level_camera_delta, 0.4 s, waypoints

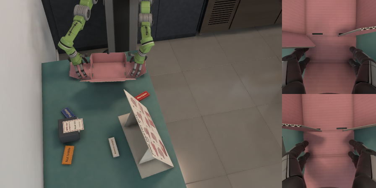R -343 1405 1256, 33 95 2, 7 0 -100, 107, tips 18 -62 147, 18 61 147, -18 63 146, -18 -64 146. L 8 1406 1280, -33 94 -3, -7 1 100, 108, tips 19 62 147, 18 -62 147, -18 -63 146, -18 66 146. Base. Camera 1428, 3 80 60, 100 -4 0

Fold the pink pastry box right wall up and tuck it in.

R516507514500517498501t500500500i500500500m500497501r500504502 L517506463500517501501t500500500i500500500m500501501r500490502 B500500500
